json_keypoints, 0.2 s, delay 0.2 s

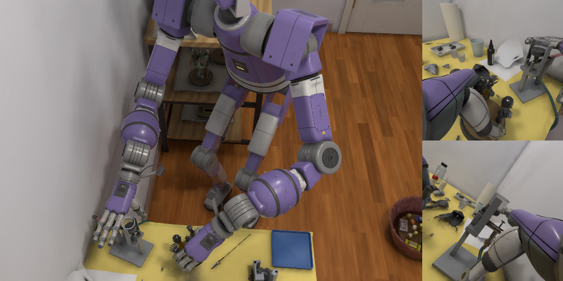R 647 -23 746, 43 14 -89, 86 24 45, 96, tips 47 -31 111, 27 144 97, 4 153 102, -18 145 97. L 585 152 734, -7 -54 -84, -100 0 8, 61, tips 15 -9 124, 20 -84 124, 5 -86 125, -13 -97 122. Base. Camera 1001 507 1827, -54 -35 -76, -54 84 0
{"right": {"points": [595.9, -40.0, 852.6, 597.5, -37.2, 719.4, 697.2, -9.2, 771.7], "thumb": [46.7, -30.9, 111.0], "index": [26.7, 143.7, 96.7], "middle": [4.1, 153.2, 102.0], "ring": [-17.6, 144.7, 97.3]}, "left": {"points": [593.9, 216.4, 834.3, 544.9, 151.9, 736.9, 625.9, 151.6, 730.2], "thumb": [14.7, -8.7, 123.8], "index": [20.2, -84.2, 124.5], "middle": [4.9, -85.8, 125.3], "ring": [-13.4, -96.9, 121.6]}, "base": [0.0, 0.0, 0.000]}

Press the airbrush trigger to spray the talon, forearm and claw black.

{"right": {"points": [595.4, -40.1, 852.9, 597.1, -37.2, 719.7, 696.7, -9.1, 772.0], "thumb": [46.9, -31.3, 110.7], "index": [26.7, 143.2, 97.3], "middle": [4.1, 153.2, 101.9], "ring": [-17.7, 144.2, 98.0]}, "left": {"points": [609.9, 212.9, 845.6, 564.3, 157.9, 743.7, 630.2, 155.4, 737.1], "thumb": [17.6, -46.0, 117.0], "index": [20.0, -63.8, 123.0], "middle": [4.5, -74.1, 123.2], "ring": [-12.4, -89.2, 122.4]}, "base": [0.1, 0.1, 0.000]}
